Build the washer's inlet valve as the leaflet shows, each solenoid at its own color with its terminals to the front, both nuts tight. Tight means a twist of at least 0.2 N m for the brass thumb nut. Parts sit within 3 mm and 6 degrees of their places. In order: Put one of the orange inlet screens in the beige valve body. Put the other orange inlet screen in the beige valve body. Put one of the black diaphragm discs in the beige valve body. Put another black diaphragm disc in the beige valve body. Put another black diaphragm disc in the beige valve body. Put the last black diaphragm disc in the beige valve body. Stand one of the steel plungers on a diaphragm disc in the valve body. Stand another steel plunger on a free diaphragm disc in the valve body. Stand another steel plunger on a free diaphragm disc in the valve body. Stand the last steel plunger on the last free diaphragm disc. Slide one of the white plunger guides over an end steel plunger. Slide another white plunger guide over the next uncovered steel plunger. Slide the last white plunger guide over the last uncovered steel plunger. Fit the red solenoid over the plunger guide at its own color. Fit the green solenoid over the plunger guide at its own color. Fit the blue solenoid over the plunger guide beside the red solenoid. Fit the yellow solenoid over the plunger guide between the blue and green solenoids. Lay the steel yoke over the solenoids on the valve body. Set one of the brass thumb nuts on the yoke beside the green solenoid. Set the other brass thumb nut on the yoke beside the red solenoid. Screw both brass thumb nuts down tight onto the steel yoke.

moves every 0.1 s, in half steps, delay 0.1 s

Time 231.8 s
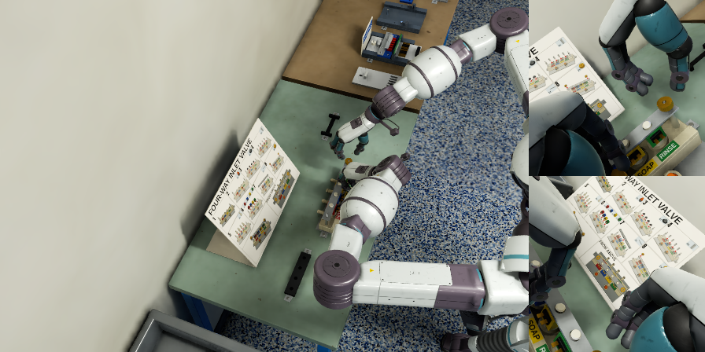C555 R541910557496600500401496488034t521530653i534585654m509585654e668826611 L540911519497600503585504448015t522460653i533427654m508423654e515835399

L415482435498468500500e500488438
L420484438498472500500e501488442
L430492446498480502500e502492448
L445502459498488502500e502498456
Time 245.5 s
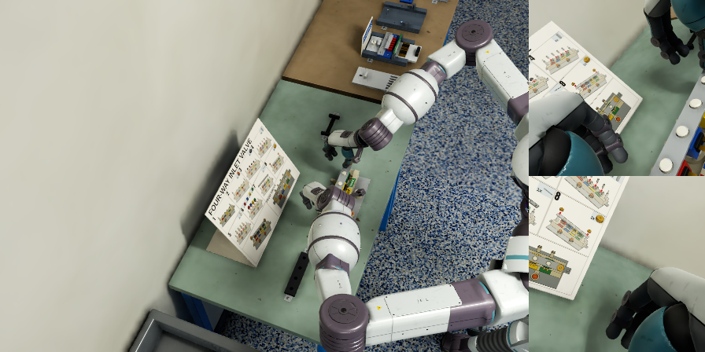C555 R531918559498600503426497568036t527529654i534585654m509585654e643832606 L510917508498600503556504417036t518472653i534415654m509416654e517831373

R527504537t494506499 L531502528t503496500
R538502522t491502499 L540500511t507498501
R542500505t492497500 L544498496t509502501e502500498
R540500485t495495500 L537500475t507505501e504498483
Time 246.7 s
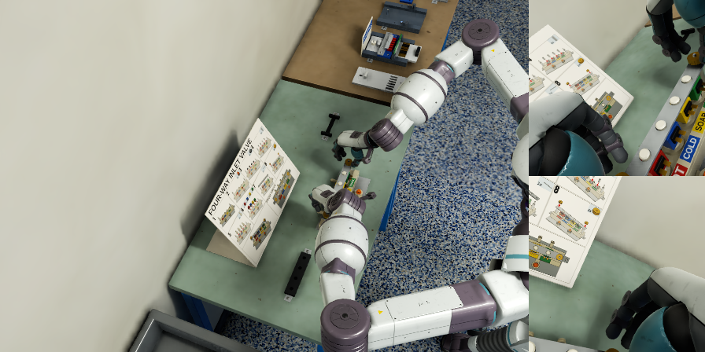C555 R540918557498600503426496568034t521531653i534585654m509585654e648833608 L518917503498600503556504417033t521469654i534415654m509416654e518833368

hold
hold
R500500502
hold
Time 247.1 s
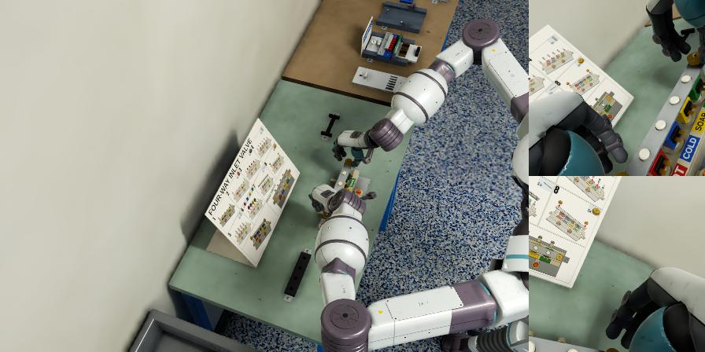C555 R540918556498600503426496568033t521531653i534585654m509585654e648833608 L518918503498600503556504417033t521469654i534415654m509416654e518833368

hold
hold
hold
R482502494t500501500 L481500498
R467502491 L465500500
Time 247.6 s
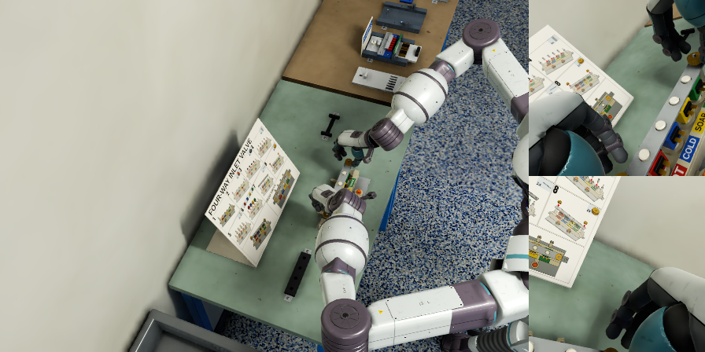C555 R540918557498600503426496568033t521531653i534585654m509585654e647833608 L518917503498600503556504417033t521469654i534415654m509416654e518832368

R459502499t500502500e465494490 L459502509e498490511
R460502515e478492493 L464502523t500496499
R472500531t500506499 L481502535
R491502541 L499502541t501496499
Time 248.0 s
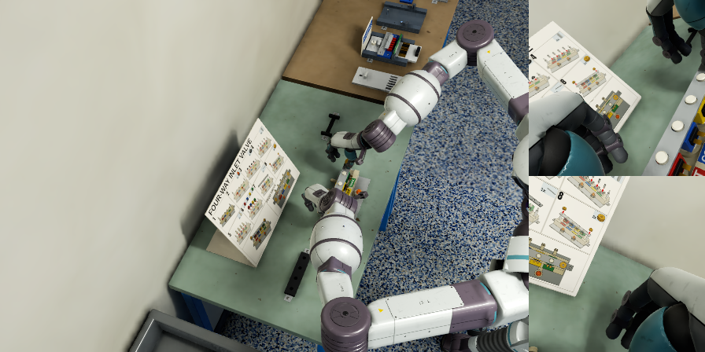C555 R532918557498600503426497567036t523529654i534585654m509585654e642832606 L510917505498600503556504417033t520470653i534415654m509416654e518831372

R510500543t498506499 L518500535
R525500535t494503499 L533498527t503499500
R537500520 L541498509t504502501
R542500503t496497500 L542500494
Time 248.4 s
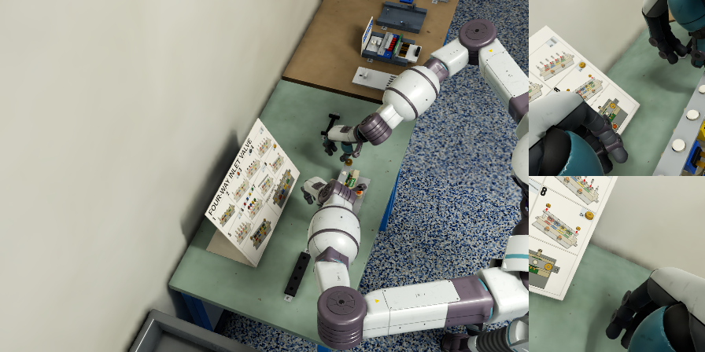C555 R534919564498600503427497568027t522537652i534585654m509585654e649833608 L513918512498600503556504417028t519464652i534415654m509416654e517832377

R537500483t497495501e522498505 L533502476t504506501
R524500470t499495501e502496502 L522504462t502509502
R508500461t501497500e483496496 L500504457t500509502e506494464
R493500461t502498500 L483504461t497508501
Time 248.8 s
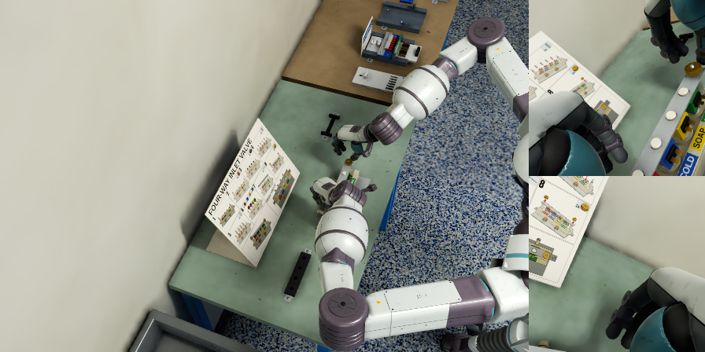C555 R541919561497600502426496568032t518533653i534585654m509585654e650833609 L519917507498600503556504417031t526467653i534415654m509416654e517833372

R475498471t503499500 L469498474t496504500
R465502483t503501500 L462502488
R462502503t503502500 L463502507t497499500
R465500518 L470500521t499497500
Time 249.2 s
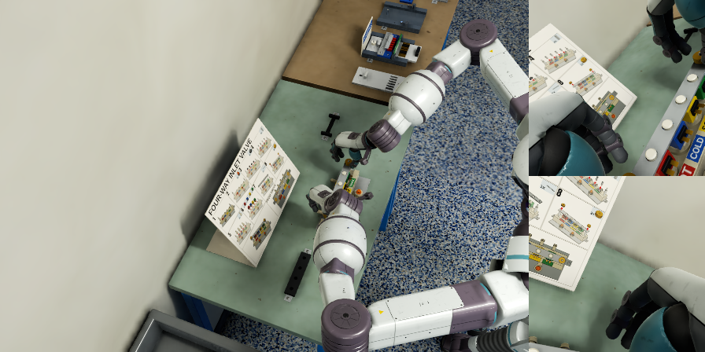C555 R536918555498600503426496568035t521529653i534585654m509585654e643833607 L513918503498600503556504417037t522473654i534415654m509416654e518832368

R476502530t501504500 L485500534t500496499
R491502539t498505500e513494503 L501500539t501495499e493494541
R509502539t497503500 L516500535
R525500535t494502500 L531498528t505497500
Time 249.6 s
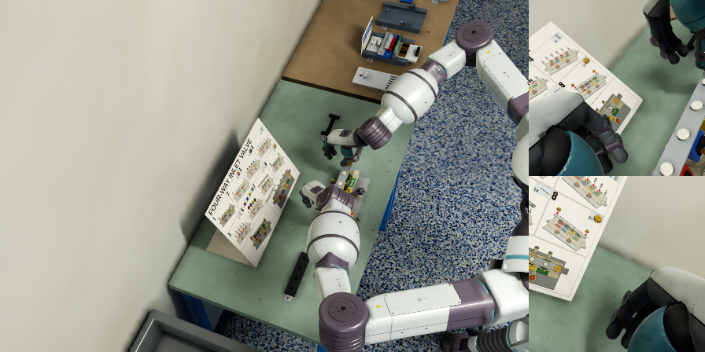C555 R531919560498600502426497568033t528532654i534585654m509585654e644832607 L510918509498600503556504417032t518469653i534415654m509416654e517831375

R538502524t489502499 L542502511
R546502512 L547500497t508502501
R545502490t488493500 L545498483t512506502
R535500472t493490501 L532498468t511511503
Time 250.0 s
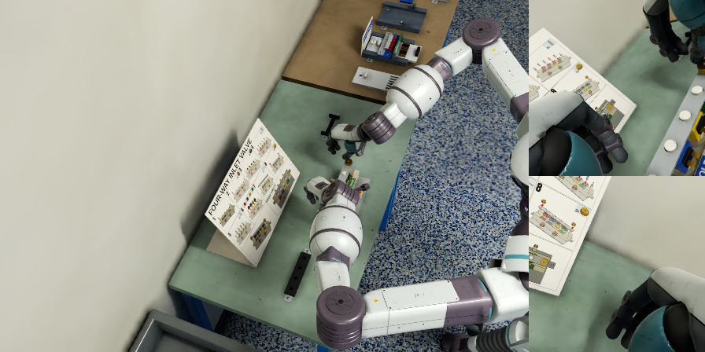C555 R537919564498600503427496568024t521540652i534585654m509585654e651833609 L516917511498600503555504417022t519458650i534415654m509416654e517832376

R515498460t498493501e487496497 L508504455t506513503e508498461
R498500457t504498501e472496492 L490504455t500507501
R493500469e476496493 L489502470t497502500
R500506484t504501500e489500498 L501504485t495499500
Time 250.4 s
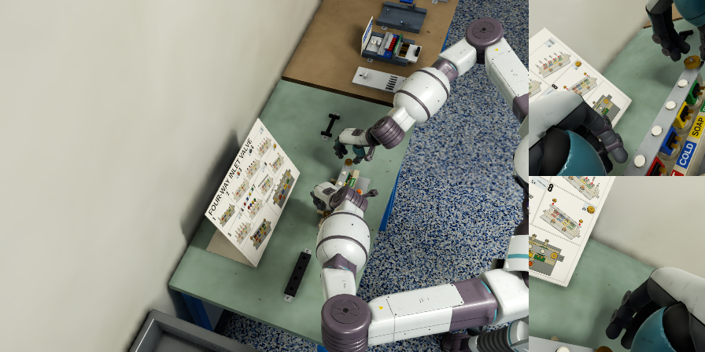C555 R540918556497600503426496568033t519531653i534585654m509585654e648833608 L518917503498600503556504417034t526471653i534415654m509416654e518832368

L508498498t496498500
R506500501
hold
R500500498
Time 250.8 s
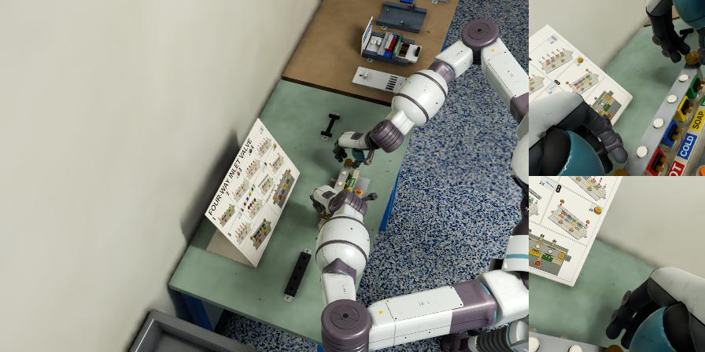C555 R541918556497600503426496568032t521532653i534585654m509585654e647833608 L519917502498600503556504417033t522469653i534415654m509416654e518832368

hold
L498502500
hold
L500502502
